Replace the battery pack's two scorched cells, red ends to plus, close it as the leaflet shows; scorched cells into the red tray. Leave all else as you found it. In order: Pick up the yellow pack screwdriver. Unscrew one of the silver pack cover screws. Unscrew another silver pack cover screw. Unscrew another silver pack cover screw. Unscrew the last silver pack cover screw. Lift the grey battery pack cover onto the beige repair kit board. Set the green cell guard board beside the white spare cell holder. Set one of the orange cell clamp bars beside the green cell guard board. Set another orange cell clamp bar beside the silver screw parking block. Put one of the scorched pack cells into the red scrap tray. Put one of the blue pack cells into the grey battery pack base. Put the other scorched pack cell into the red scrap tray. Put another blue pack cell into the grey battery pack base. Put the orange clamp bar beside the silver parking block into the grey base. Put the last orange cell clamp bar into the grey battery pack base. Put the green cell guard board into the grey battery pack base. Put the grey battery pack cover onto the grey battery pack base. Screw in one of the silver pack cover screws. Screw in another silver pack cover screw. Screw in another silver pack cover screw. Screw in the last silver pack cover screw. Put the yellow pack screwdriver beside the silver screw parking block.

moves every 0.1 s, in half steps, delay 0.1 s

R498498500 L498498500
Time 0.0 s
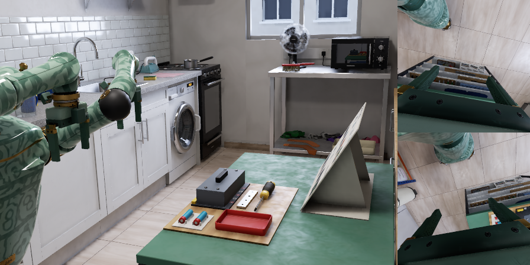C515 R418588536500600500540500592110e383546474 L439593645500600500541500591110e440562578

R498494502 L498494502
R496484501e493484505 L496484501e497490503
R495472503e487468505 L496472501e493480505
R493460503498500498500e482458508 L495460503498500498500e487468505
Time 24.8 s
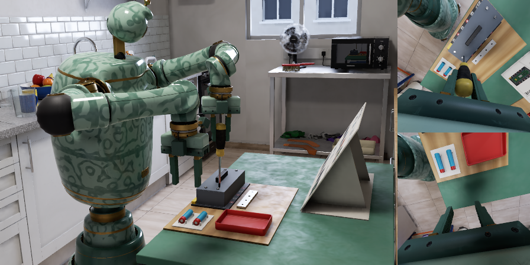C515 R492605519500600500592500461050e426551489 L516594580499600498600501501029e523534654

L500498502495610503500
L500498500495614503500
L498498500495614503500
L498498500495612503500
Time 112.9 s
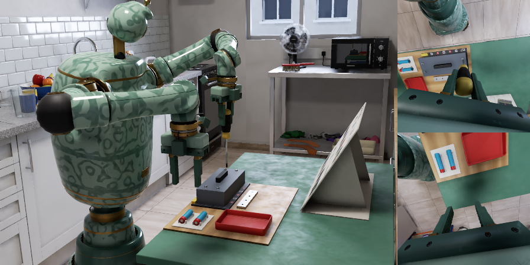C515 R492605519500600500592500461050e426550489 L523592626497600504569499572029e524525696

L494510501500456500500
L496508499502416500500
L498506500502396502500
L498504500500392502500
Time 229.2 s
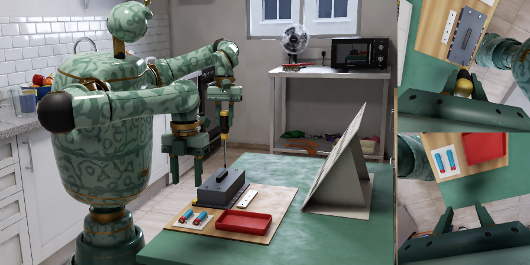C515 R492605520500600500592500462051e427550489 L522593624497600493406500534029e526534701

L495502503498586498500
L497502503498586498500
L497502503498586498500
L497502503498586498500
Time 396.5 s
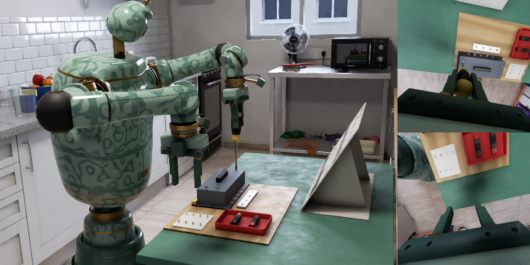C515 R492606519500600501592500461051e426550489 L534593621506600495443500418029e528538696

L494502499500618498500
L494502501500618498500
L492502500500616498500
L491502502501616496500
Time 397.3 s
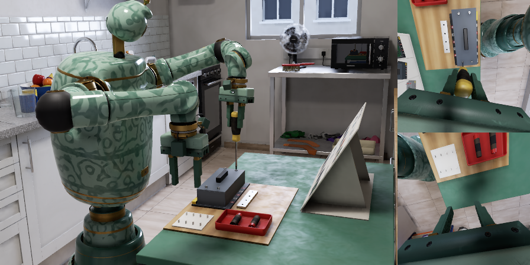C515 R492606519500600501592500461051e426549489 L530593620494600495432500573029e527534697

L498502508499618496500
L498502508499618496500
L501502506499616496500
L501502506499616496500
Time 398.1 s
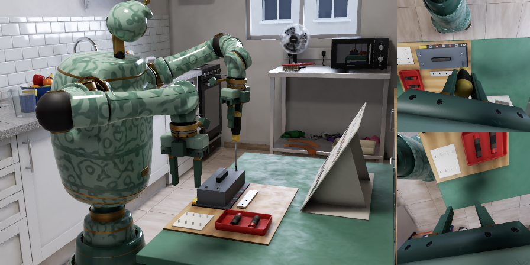C515 R492606519500600501592500461051e426549489 L530593623494600505563500577029e526529693

L497494493500416502500
L497498493502390502500
L499498494502384502500
L500498492500384502500
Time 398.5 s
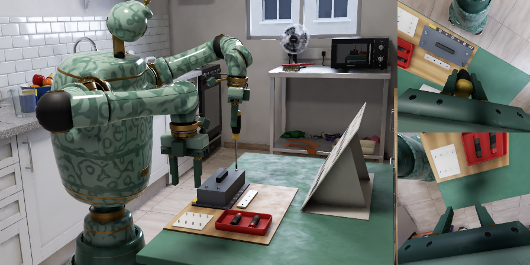C515 R492606519500600501592500461051e426549489 L530592622493600501505499600029e526530694

L502498492500384502500e500506508
L505498495502384502500
L505498495502384502500
L505500497502384502500
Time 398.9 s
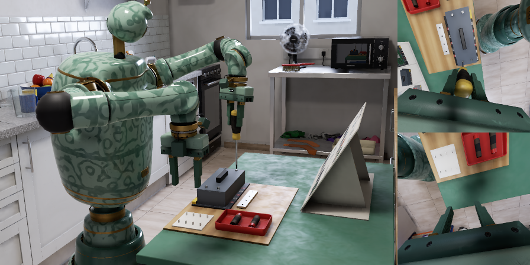C515 R492606519500600501592500461051e426550489 L531592620495600495426499567029e527532696

L506500499502384502500
L508498500502384502500
L508498502502382502500
L507500504502382500500
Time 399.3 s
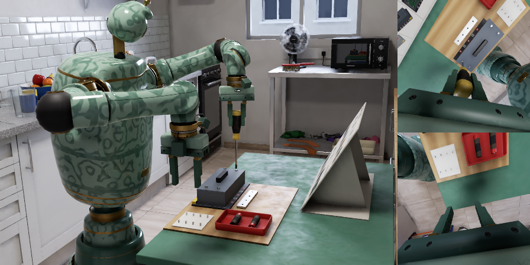C515 R492606519500600501592500461051e426550489 L532592620500600493401499485029e527534697

L505500505502384500500
L503498507502384502500
L503498507502384502500
L502500509502384502500
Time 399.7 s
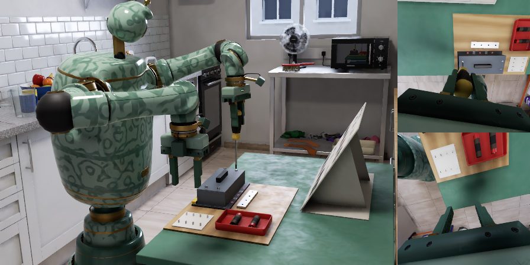C515 R492606519500600501592500461051e426550489 L534592621506600496450500413029e528535696

L500500508502384500500
L496500507502382500500
L494500507502384502500
L494498507502384502500
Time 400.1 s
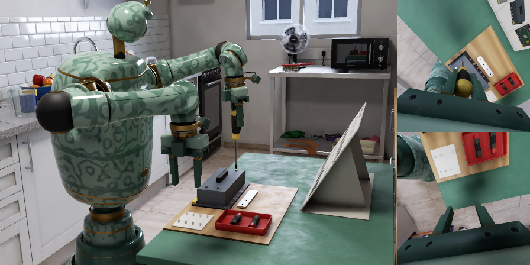C515 R492606519500600501592500461051e426550489 L534592622507600502536499407029e528537695

L492498507502384502500
L493500505502418502500
hold
L500498500500494500500
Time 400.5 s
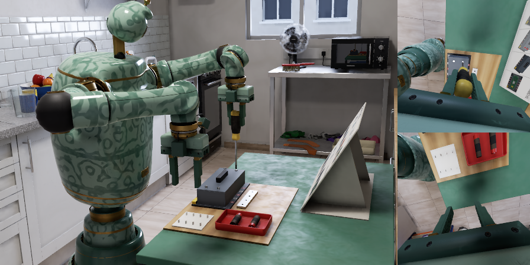C515 R492606519500600501592500461051e426550489 L533592623504600507587500451029e529540693

hold
hold
L498502502500500500500
L498508502
L500510500500510500500
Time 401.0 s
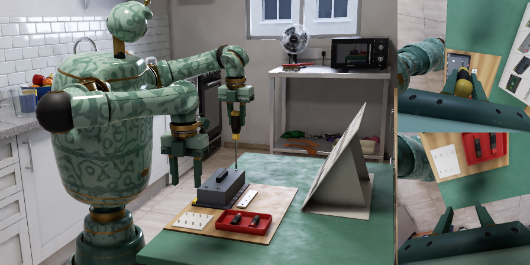C515 R492606519500600501592500461051e426550489 L533592623504600507588500452029e529540693

L502504498498554500500
L505504497498596500500
L503502495498614498500
L502502492498618498500
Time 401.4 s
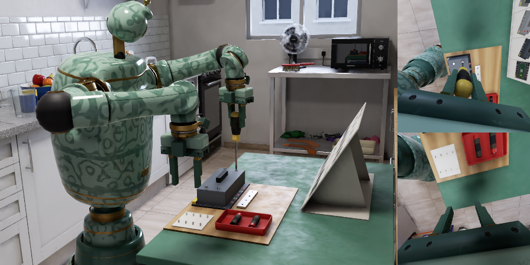C515 R492606519500600501592500461051e426550489 L533593623506600504564500423029e529539694

L500502492498618498500
L499502494498618500500
L497502493498618500500
L495502495498618498500
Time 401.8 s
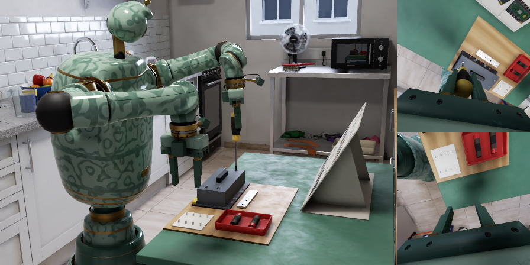C515 R492606519500600501592500461051e426550489 L534593621507600498480500402029e528537696

L495502497498620498500
L495502497500612498500
L494502499500582498500
L500498502500484500500
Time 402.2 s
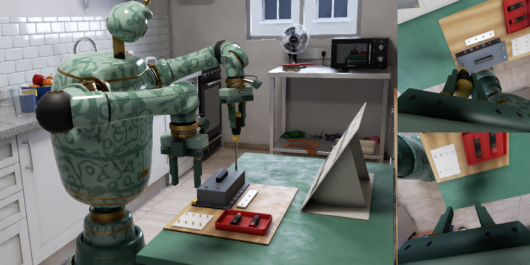C515 R492606519500600501592500461051e426550489 L533593620503600493413499451029e528536697

hold
hold
L500500500
hold
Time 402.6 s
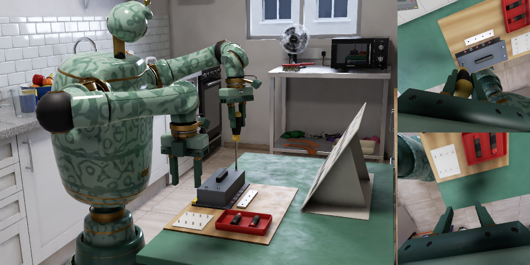C515 R492606519500600501592500461051e426550489 L533593620504600493416499445029e528536697

L500500500500506500500
L496500499500546498500
L494502499498580498500
L494502499498560498500
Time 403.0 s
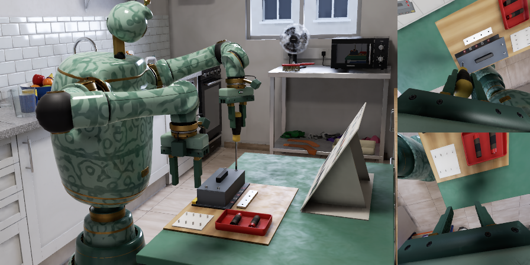C515 R492606519500600501592500461051e426550489 L533593620503600493409499458029e528536697

hold
hold
L500502500500504500500
hold
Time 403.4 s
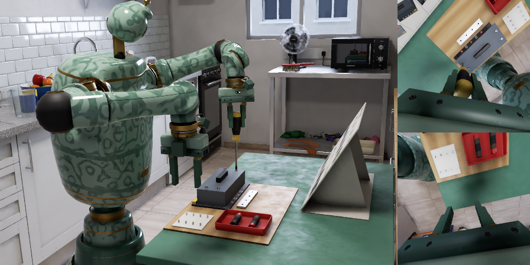C515 R492606519500600501592500461051e426550489 L532593620501600492402500482029e527535697

hold
L500502502500490500500
L500500502500478500500
L500490500500482500500
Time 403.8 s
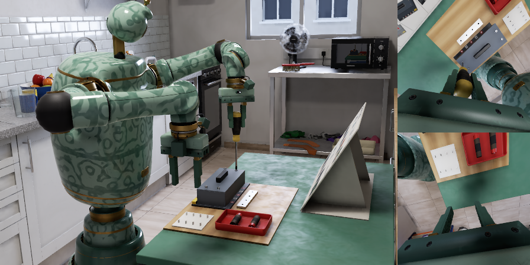C515 R492606519500600501592500461051e426550489 L532593620501600492402499480029e527535697

R501498504 L498478500500490502500
R507488526507500497500 L494476490491484504500
R513478552516500493500 L490482481481472510500
R520468580525500489500 L487486477476462517500
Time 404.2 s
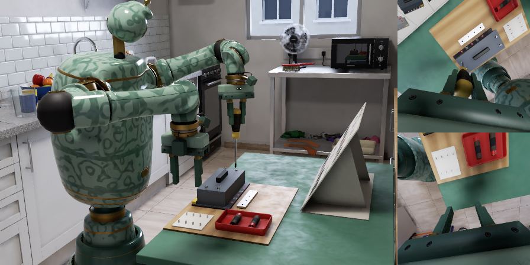C515 R493605522501600503592500461051e427549489 L532590619501599489405497467029e527535698

R526460598529500488500 L484488472473454523500
R528456606532500486500 L482490470470450526500
R530454609534500487500 L480494469471452531500
R530454609536500487500 L478498469472454533500
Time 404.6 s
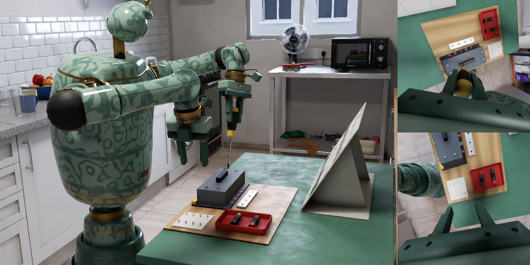C515 R498597541510597522592500461051e432549490 L528588613493595468423474441029e528543703

R530454607536500485500e537498510 L479502467474454535500
R528454606534500485500e537498510 L479506465474456537500
R528454606534500485500e542502513 L477510464475460540500
R530470607534500487500 L480510471480468535500
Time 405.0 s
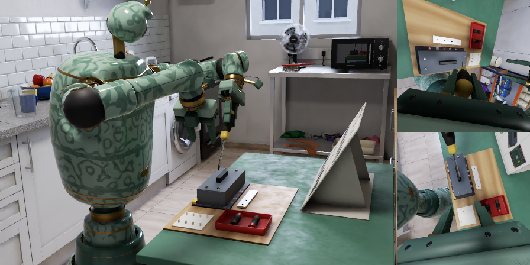C515 R505587565519587545592500461051e441548492 L524588605484583446458445428029e528554707

R532492599532500486500 L484508478486478528500
R525512575523500491500 L490504488493488515500
R515524546 L495502495
R506518522 L498500500498500500500
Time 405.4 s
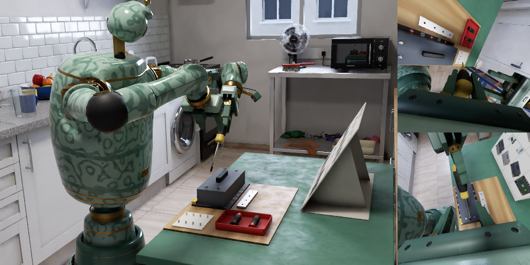C515 R511585585526575561592500461051e452552495 L520590600479572434484431429029e528563708

R502506509502500498500
R500500502 L498498500
L498498500
hold
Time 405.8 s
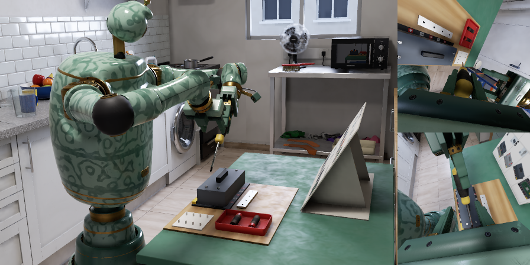C515 R512587588526573563592500461051e454554496 L520590600479572434484431430029e527563708

hold
R510510519
R519520533
R519524535
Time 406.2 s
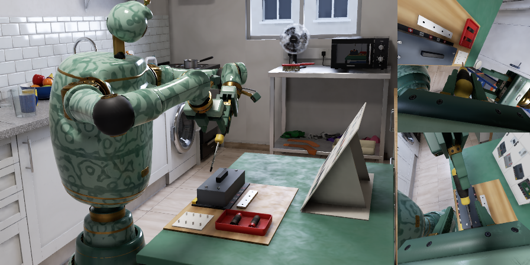C515 R513588589526573563592500461051e455554497 L520590600479572434483431430029e527563708

R515522526500502500500
R510520521
R506518520
R504512511
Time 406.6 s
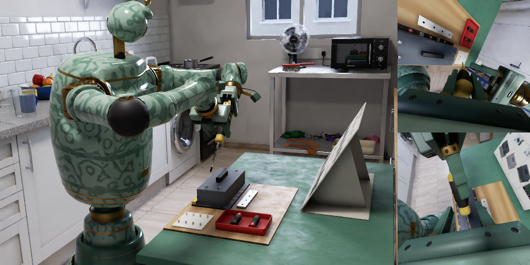C515 R517593595526573563592501461051e462556501 L520590600479572434483431430029e528563708

R501504504500500500500
hold
R498498500500500500460
R498498500500500500460
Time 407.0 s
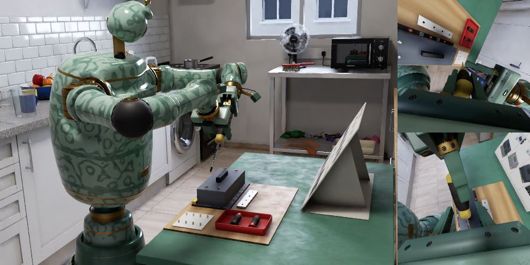C515 R518595597526573563592501461051e464557502 L520590600479572434483431430029e527563708

R498498500500500500464
hold
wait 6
L500500500500500500515
hold
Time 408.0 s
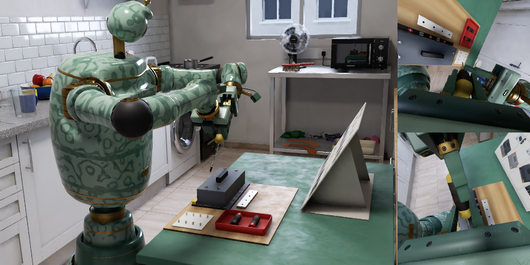C515 R517595597526573563592501461027e463557502 L520590600479572434483431430029e528563708

R498498500
L498498502
L496498501500504498500
L492500500499510496500
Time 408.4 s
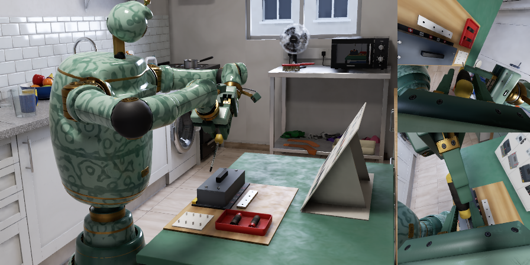C515 R517595597526573563592501461027e463557502 L520590600479572434483431430044e527563708

L488502499499516496500
L485502501497518495500
L489500502497514495500
L494500501
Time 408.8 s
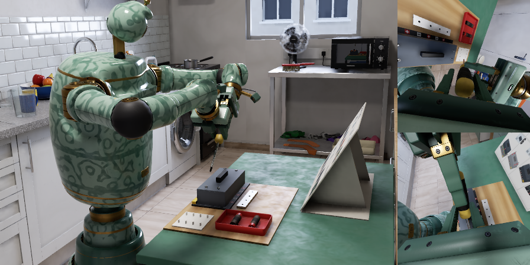C515 R517595597526573563592501461027e463557502 L518591600474572435473430434044e528563707

hold
L498500500502500500460
L500498502500500500460
L500498502500500500470
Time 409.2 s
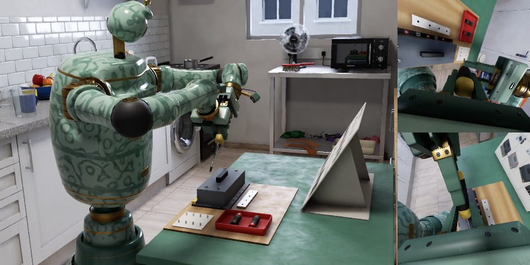C515 R517595597526573563592501461027e463557502 L517591600473572436471431434030e528563707

hold
hold
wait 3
R498500500500500500523
hold
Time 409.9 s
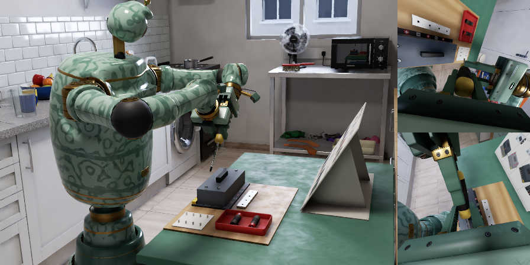C515 R517595597526573563592501461027e463557502 L517591600473572436471431434029e528563707

hold
hold
R494486489
R486466470
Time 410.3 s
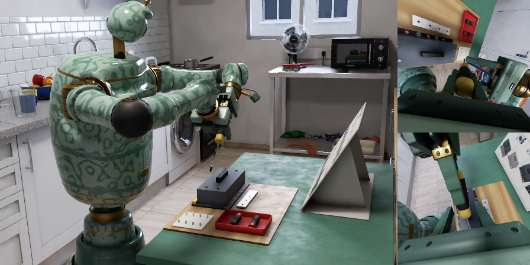C515 R517595597526573563592501461050e463557502 L517591600473572436471431434029e528563707

R476462442493500503500 L499496506509488506500
R467478409482500506500 L502490521526468520500
R461500389473498511500 L505484534538452531500
R460522383466498513500e438470476 L506482538542442534500
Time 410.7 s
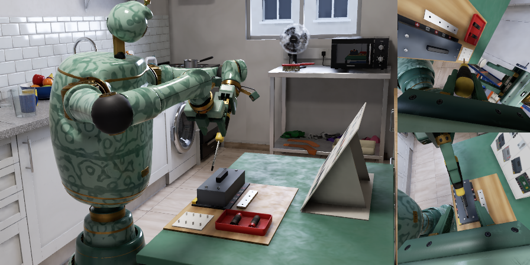C515 R512589581524579556592500460050e453553496 L518590603476578442490438422029e528561707

R462532381464500515500 L506484538544436532500
R463534379464500515500 L504486538545432528500
R461536377464500517500 L503490533544430524500
R461534377464500517500 L503492533540428521500
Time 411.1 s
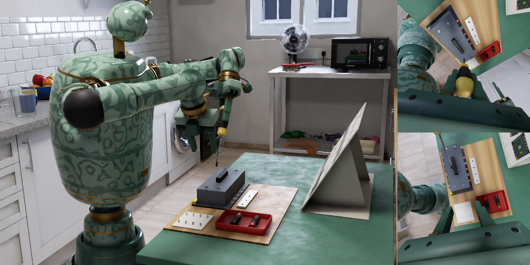C515 R503596555515593534592500461050e440549491 L520586611483590459543469415029e528551707

R461532379464500515500 L505494534539426519500
R461532379464500515500 L505494534538424514500
R466528392468500514500 L503498531537422508500
R473522416473500511500 L503500531536422504500
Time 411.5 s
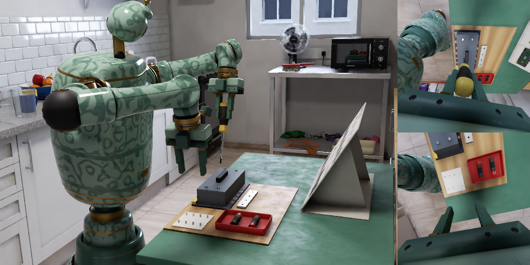C515 R495603529505599511592500461050e429549489 L521585619491597478586497449029e528543704

R483512447482500508500 L504504529533426501500
R492504478 L503512525527432498500e498474479
L502522517519450498500
L501528506511474498500
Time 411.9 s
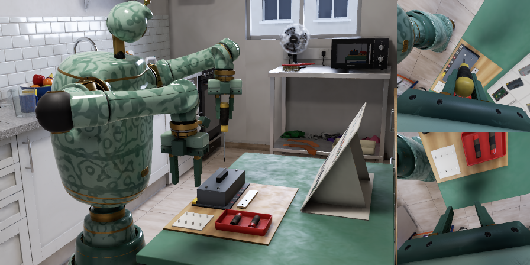C515 R492605519500600501592500461050e426550489 L522587625499600498600501501029e527537699

L500524502504490499500
L498512502
hold
hold
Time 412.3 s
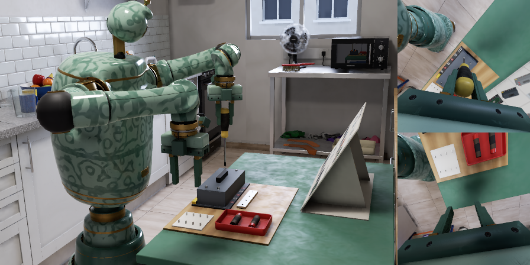C515 R492605519500600500592500461050e426550489 L522592625499600501600501509029e528538698

hold
L500504500
L500512498
L500514500500524500500
L498508502500568498500
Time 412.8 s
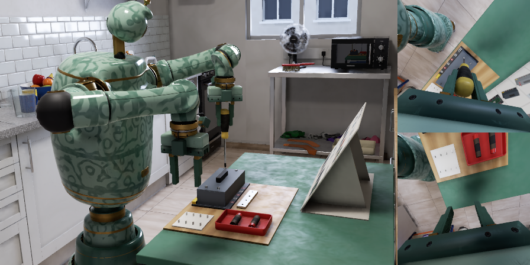C515 R492605519500600500592500461050e426550489 L523593625499600501600501508029e528539698

L498504502498596498500
L500502502498604498500
L500502502498606498500
L500502502498608498500
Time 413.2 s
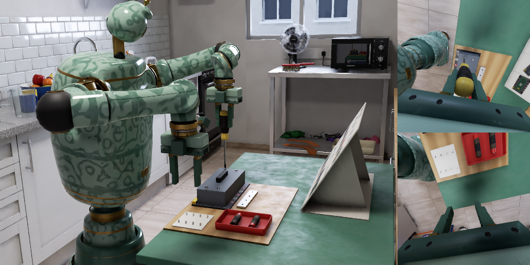C515 R492605519500600500592500461050e426550489 L522594625500600501585501448029e528537698

L500502502498608498500
L500502502498606498500
L500502502499606496500
L501502504499608496500
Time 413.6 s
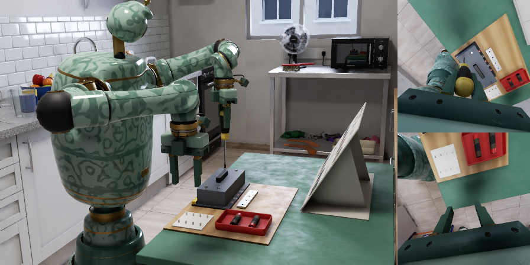C515 R492605519500600500592500461050e426550489 L522594625500600501521501402029e527534698

L502502502498608498500
L502500502498606498500
L502502502499606496500
L502502502499606496500
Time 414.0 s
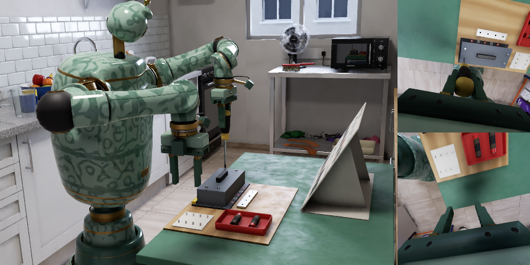C515 R492605519500600500592500461050e426550489 L523594626501600500444500417029e526532699

L502502502499606496500
L502500502499606496500
L502502500499606496500
L502502500501606496500
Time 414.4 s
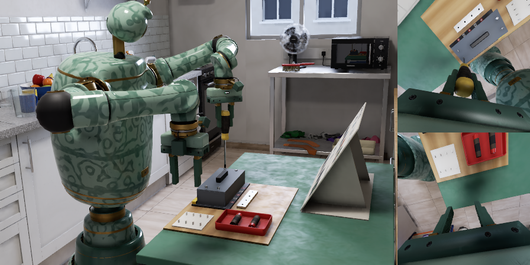C515 R492605519500600500592500461050e426550489 L523594626501600499401500484029e525531700

L502502500501606496500
L502502500499606496500
L502502500498606498500
L502502500499606496500
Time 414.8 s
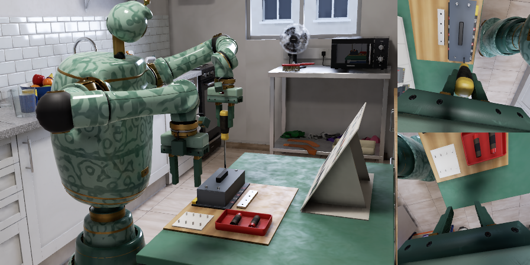C515 R492605519500600500592500461050e426550489 L523594626500600498420501560029e525529700

L500502498499606496500
L500502498501606496500
L500502500499604496500
L500502500498606498500
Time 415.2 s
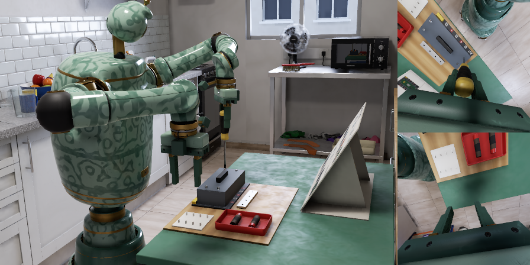C515 R492605519500600500592500461050e426550489 L523594626499600499489501599029e525528699

L500502500499606496500
L498502500499606496500
L500500500501582496500
L500500500500538498500
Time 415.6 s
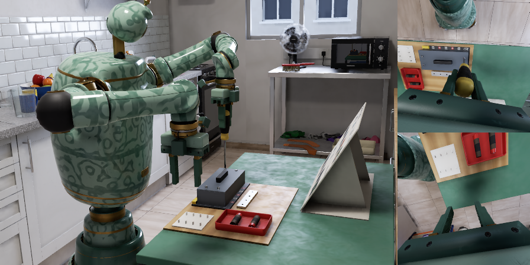C515 R492605519500600500592500461050e426550489 L523594626499600499564501577029e524527698

hold
hold
L500496500
L500492500500492500500
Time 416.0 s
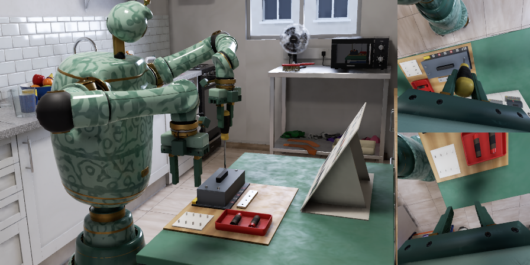C515 R492605519500600500592500461050e426550489 L523594626499600500576501565029e524527698

L502492500502452500500
L500496502502408500500
L500498502502388502500
L500498502500384502500
